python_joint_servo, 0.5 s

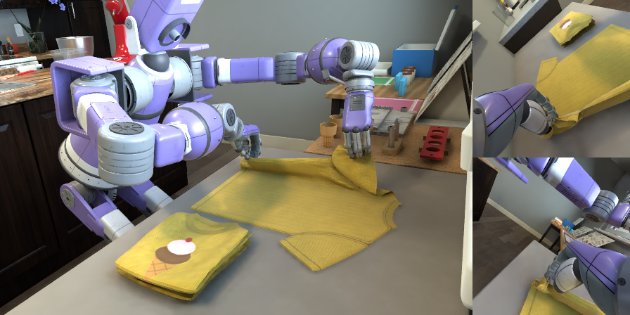R joints 119 37 -94 132 71 -34 10, 345 87 49, 0 29 -96, 0 96 29, 0, tips 16 50 120, 22 56 126, 4 54 125, -12 48 122. L joints 126 25 -76 65 94 -81 -44, 646 90 109, 8 26 -96, -16 96 24, 0, tips 15 -53 119, 24 -58 126, 4 -58 126, -12 -51 122. Torso joints 252. Base. Camera 844 -795 442, -48 80 -36, 86 50 -5
right.servo_j([2.074, 0.652, -1.638, 2.311, 1.248, -0.599, 0.174])
right.gripper.move(0.000)
right.move_thumb(0.016, 0.050, 0.120)
right.move_index(0.022, 0.056, 0.126)
right.move_middle(0.004, 0.054, 0.125)
right.move_ring(-0.012, 0.048, 0.122)
left.servo_j([2.207, 0.436, -1.327, 1.138, 1.646, -1.413, -0.766])
left.gripper.move(0.000)
left.move_thumb(0.015, -0.053, 0.119)
left.move_index(0.024, -0.058, 0.126)
left.move_middle(0.004, -0.058, 0.126)
left.move_ring(-0.012, -0.051, 0.122)
torso.move(0.252)
base.move(0.000, 0.000, 0.000)

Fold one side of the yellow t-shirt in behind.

right.servo_j([2.047, 0.693, -1.644, 2.319, 1.254, -0.547, 0.129])
right.move_thumb(0.019, 0.075, 0.105)
right.move_index(0.019, 0.032, 0.115)
right.move_middle(0.005, 0.043, 0.120)
left.servo_j([2.215, 0.386, -1.357, 1.130, 1.603, -1.421, -0.753])
left.move_thumb(0.020, -0.074, 0.106)
left.move_index(0.019, -0.035, 0.115)
left.move_middle(0.004, -0.046, 0.120)
